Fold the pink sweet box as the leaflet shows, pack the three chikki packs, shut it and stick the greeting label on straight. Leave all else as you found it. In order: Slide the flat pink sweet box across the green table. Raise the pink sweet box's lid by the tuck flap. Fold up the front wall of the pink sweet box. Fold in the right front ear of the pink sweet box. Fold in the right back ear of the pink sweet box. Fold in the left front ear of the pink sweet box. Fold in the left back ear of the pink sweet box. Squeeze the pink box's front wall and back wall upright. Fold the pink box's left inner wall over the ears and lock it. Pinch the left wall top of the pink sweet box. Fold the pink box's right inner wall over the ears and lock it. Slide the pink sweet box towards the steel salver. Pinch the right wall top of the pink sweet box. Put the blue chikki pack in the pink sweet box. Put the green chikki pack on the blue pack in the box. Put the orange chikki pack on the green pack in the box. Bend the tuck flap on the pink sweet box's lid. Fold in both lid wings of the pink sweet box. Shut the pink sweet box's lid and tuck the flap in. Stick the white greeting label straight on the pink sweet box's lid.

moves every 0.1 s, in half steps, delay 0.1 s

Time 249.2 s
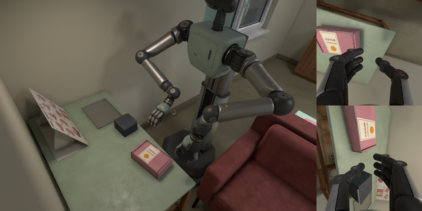C541 R507723463448557437464418455021t500480645i523519647m500518647r477518646e483665567 L548715399476597493576514436030t500525645i523477647m500477646r477477647e635623407

hold
hold
hold
hold
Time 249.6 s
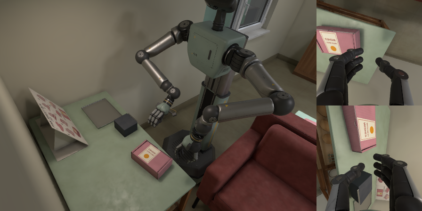C541 R507723463448557437464418455021t500480645i523519647m500518647r477518646e483665567 L548715399476597493576514436030t500525645i523477647m500477646r477477647e635623407

done
